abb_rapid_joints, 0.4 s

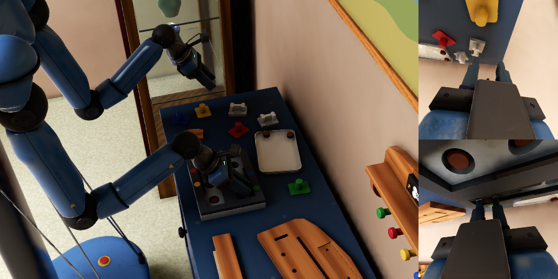R joints -10 2 114 -12 -78 -163, 567 -175 47, 63 -9 -77, 15 99 0, 20. L joints 11 9 118 12 -94 163, 568 264 106, 57 -10 -82, 17 98 0, 37. Torso joints 614. Base. Camera 336 -1272 1198, 10 75 -65, 98 -20 -8
T_ROB_R: MoveAbsJ [-10.0,2.0,113.6,-11.7,-77.8,-162.9], vmax, fine, tool0;
T_ROB_R: g_MoveTo 20.0;
T_ROB_L: MoveAbsJ [11.1,9.0,118.5,12.0,-94.2,163.4], vmax, fine, tool0;
T_ROB_L: g_MoveTo 37.0;
Set_torso [614.5];
Set_base [0.0,0.0,0.0];

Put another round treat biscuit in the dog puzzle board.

T_ROB_R: MoveAbsJ [-9.9,1.9,112.6,-11.6,-76.8,-162.8], vmax, fine, tool0;
T_ROB_R: g_MoveTo 35.0;
